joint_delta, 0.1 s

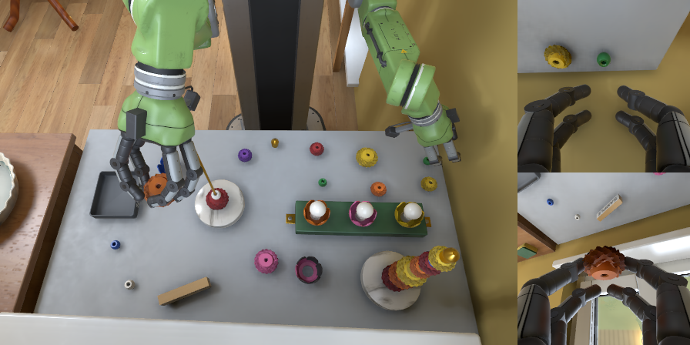R joints 0 -32 74 96 114 129 65, 495 -280 322, 53 -33 -78, 53 85 0, 40, tips 18 -27 147, 18 29 146, -18 11 143, -18 -11 143. L joints -6 -34 42 92 1 -113 23, 393 315 77, 16 58 -80, -96 27 0, 31, tips 18 24 146, 18 -24 146, -18 -24 146, -18 24 146. Torso joints 736. Base. Camera 697 -135 753, -43 2 -90, 16 99 -5

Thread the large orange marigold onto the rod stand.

R457397525593478541468485t500513497i500482496m500500500r500500500 L500501500499500500500499t500499500i500500500m500500500r500500500 B500500500
